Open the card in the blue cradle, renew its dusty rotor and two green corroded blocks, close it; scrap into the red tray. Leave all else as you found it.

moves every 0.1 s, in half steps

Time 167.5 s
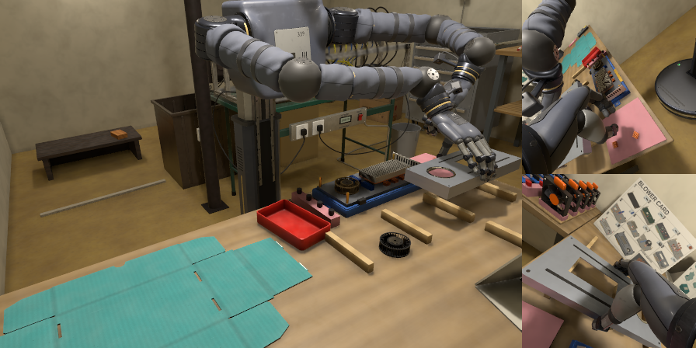C526 R618602448506599491551490414096t514491623i521614618m504613622r488614618l471608600e523548456 L619593495499600500586500551021t515471624i524435625m507436625r490460566l478461560e648537582

R527538491
R509540496
R500534500
R499524502
R499516502
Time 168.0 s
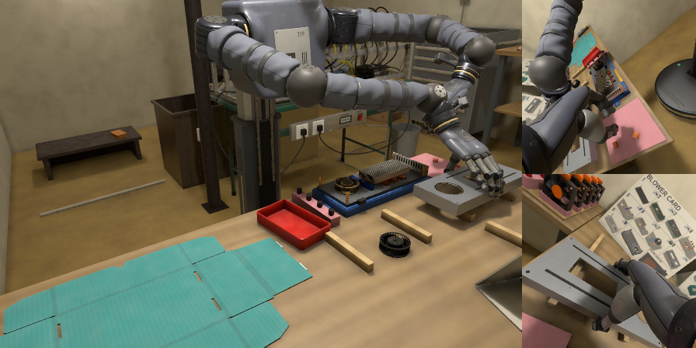C526 R621612447506599491550489414096t514491623i521614618m504612622r488614618l471608600e526553461 L619593495499600500586500551021t515471624i524435625m507436625r490460566l478461560e648537582

R500510500
R500506500t500538502i499483505m501483502r500491503
hold
R497500501
R498502499
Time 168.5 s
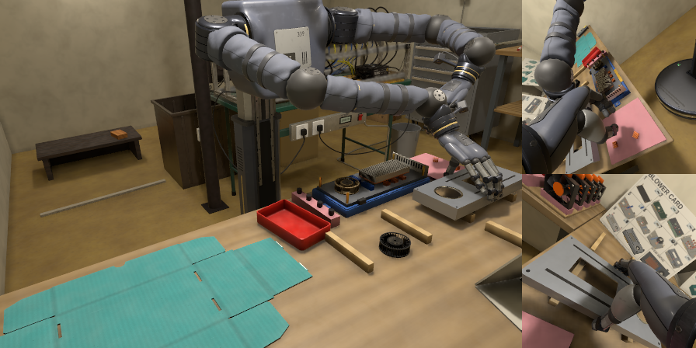C526 R621614447506599491551489414096t514491623i521614618m504612622r487614618l471608600e526554461 L619593495499600500586500551021t515471624i524435625m507436625r490460566l478461560e648537582

hold
hold
R500502500502500501500t500528503i500487504m501487502r501494502
Rt500509502i500496502m500496501r500498501
Rt500499500i500501500m500501500r500501500l500501499
Rt499498499i500502499m500502499r500502498l500502498
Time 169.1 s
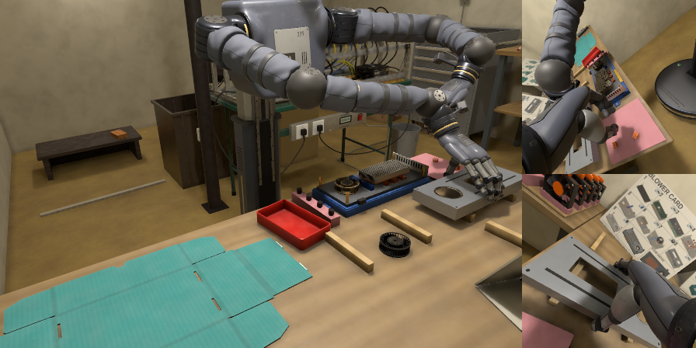C526 R621614447506599491551489414096t515489623i521616618m504614622r487615618l472608600e526554462 L619593495499600500586500551021t515471624i524435625m507436625r490460566l478461560e648537582

Rt499497498i500503497m500503497r500503497l500504497
Rt497497498i500504497m500504497r500504497l500504497
Rt504488493i500509493m500507494r500506496l500509493
Rt502487494i500506496m500505496
Rt500490495i500502499l500505496
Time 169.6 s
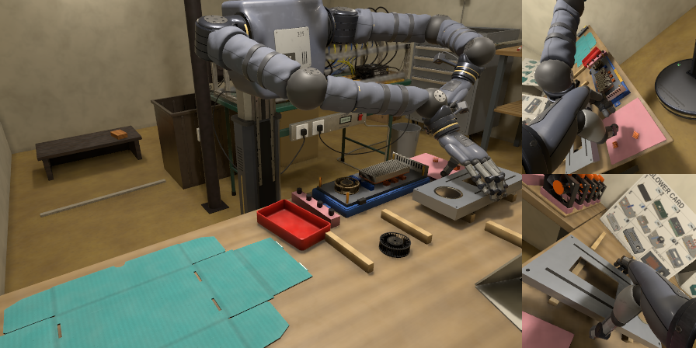C526 R621614447506599491551489414096t516478617i521624611m504621616r487621613l472614595e526554462 L619593495499600500586500551021t515471624i524435625m507436625r490460566l478461560e648537582

Rt499495497i500497503l499504496
hold
R499492502
R499482502
R498458499e498474489
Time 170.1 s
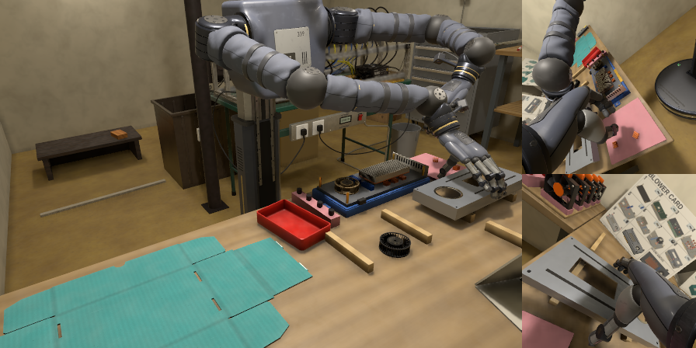C526 R621612447506599491551489414096t516473614i521621614m504621616r487622612l472616593e526554461 L619593495499600500586500551021t515471624i524435625m507436625r490460566l478461560e648537582

R494436498e491464480
R463434503502496501500e461466456
R426446505503492502500e429474436
R394468506503490502500e405486430
R377488507505488503500e394494435
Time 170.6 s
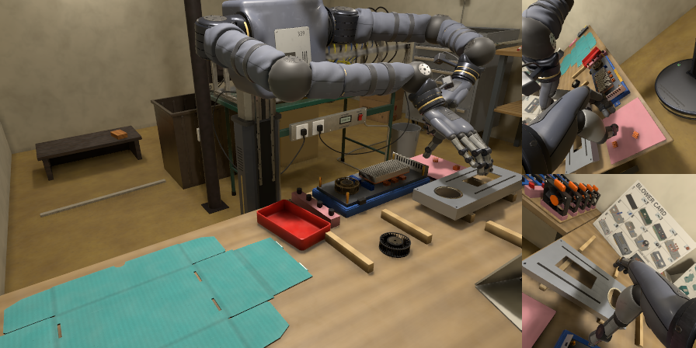C526 R607598448506600492555490417096t516473614i521621614m504621616r487622612l472616593e513546449 L619593495499600500586500551021t515471624i524435625m507436625r490460566l478461560e648537582

R374496508506486506500e384496443
R374498508506486506500e384498455
R375498511506488506500e385494465
R378498510504488505500e384492474
R388498509504488505500e392490484
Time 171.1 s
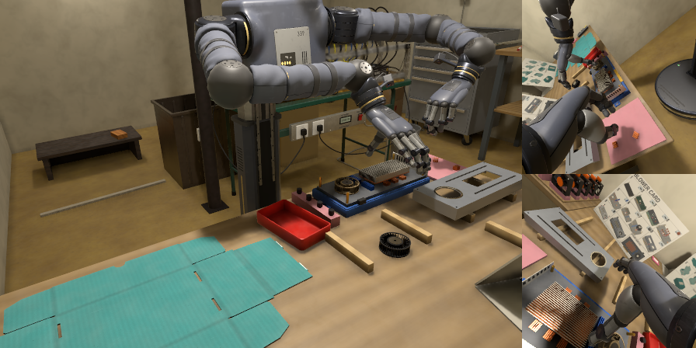C526 R574597450503600496564495424096t516473614i521621614m504621616r487622612l472616593e482545437 L619593495499600500586500551021t515471624i524435625m507436625r490460566l478461560e648537582

R399500507504490505500e401492492
R413502506504492505500e416492499
R427502506505492503500e422492503
R447508505503494502500
R465516504 L500500500
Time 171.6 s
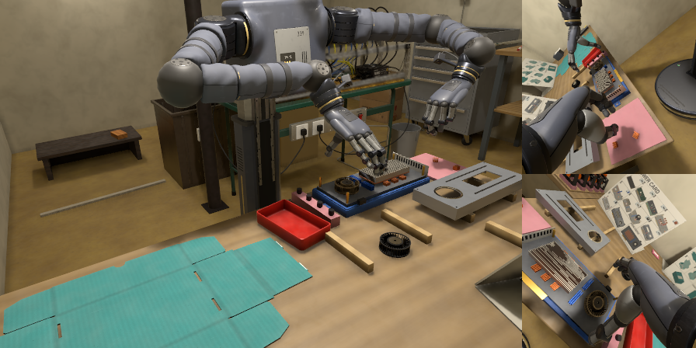C526 R552597451501600500570499429096t516473614i521621614m504621616r487622612l472616593e460543437 L619593495499600500586500551021t515471624i524435625m507436625r490460566l478461560e648537582

R482512503501498503500
hold
hold
hold
hold
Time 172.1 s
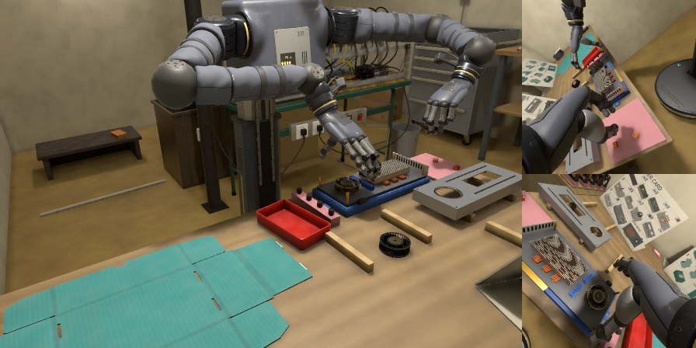C526 R550599452500600500571500429096t516473614i521621614m504621616r487622612l472616593e458544437 L619593495499600500586500551021t515471624i524435625m507436625r490460566l478461560e648537582

Rt500501501i501498502m500499501r500498501
Rt500505504i502493506m501496503r499482504l500495504
Rt501510507i502490508m502491507r500437495l502461513
R500500500t498513507i502490506m502487508r502425469l506431495
Rt500510505i501490505m502489506r503443452l507432464
Rr502478463l504463455
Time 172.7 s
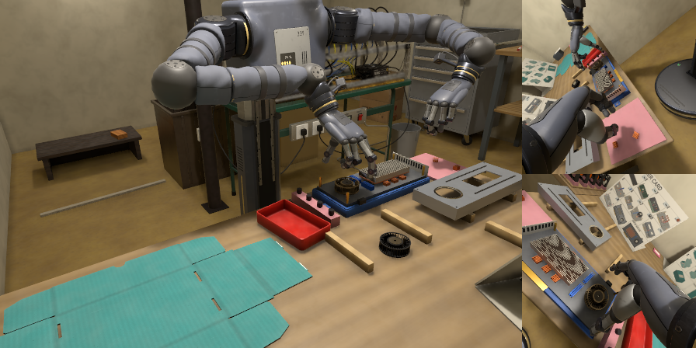C526 R550599452500600500571500429096t514485622i523609623m506609624r489544586l477547591e458544437 L619593495499600500586500551021t515471624i524435625m507436625r490460566l478461560e648537582

Rt501502501l502492470
hold
R500504500t500509501i500496501m500495500r501500495l500500496
R498518499t500512501i500488501m500487500l500500498
R498534499t500513501i500488501m500487500
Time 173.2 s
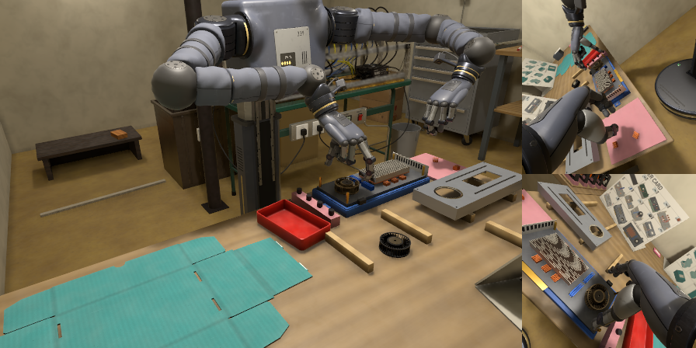C526 R550600452500600500571500429096t515491624i523603625m507604625r490540568l479539560e457544437 L619593495499600500586500551021t515471624i524435625m507436625r490460566l478461560e648537582

R498540499t500503500i500495500m500494500r500500499
R500538500t499500500i500497500m500497500
R500532500t500499500
R500524500t500501500
R500512500t500502500i500499500m500497500
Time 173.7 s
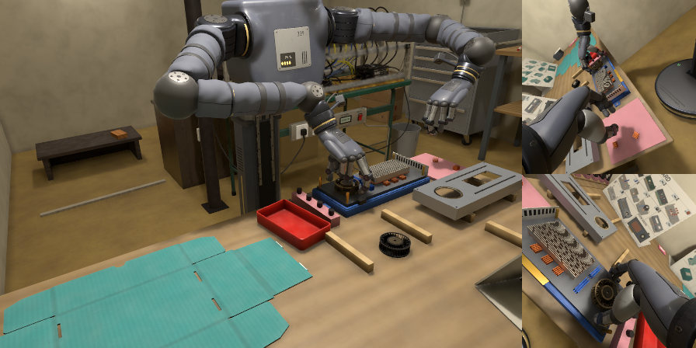C526 R550610451500600500571500429078t515499624i523592626m507593625r490540566l479539560e457550438 L619593495499600500586500551021t515471624i524435625m507436625r490460566l478461560e648537582

Rt500512501i500493500m500493500r500500498l500500498
Rt500501500i501500500m500500501r499500500l501500500
Rt500499500r499500500
Rt500500499i500497500m500496500r500500501l500500501
Ri500496500m500495500
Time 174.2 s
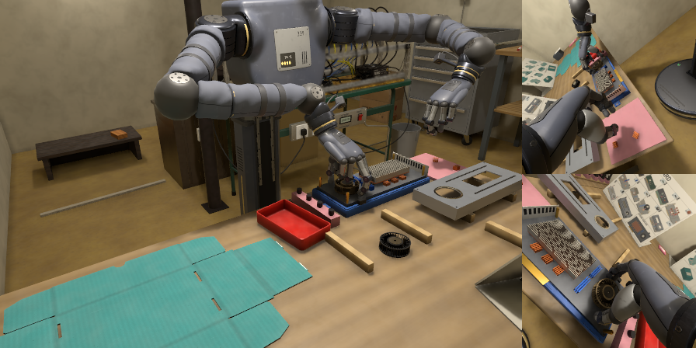C526 R550610451500600500571500429073t515503625i524591626m507590626r490540566l479539559e457550438 L619593495499600500586500551021t515471624i524435625m507436625r490460566l478461560e648537582

Rt500504500i500496500
Rt500505500i500496500m500495500
Rt500505500i500496500m500495500
Ri500496500m500495500
Rt500505500i500496500m500495500
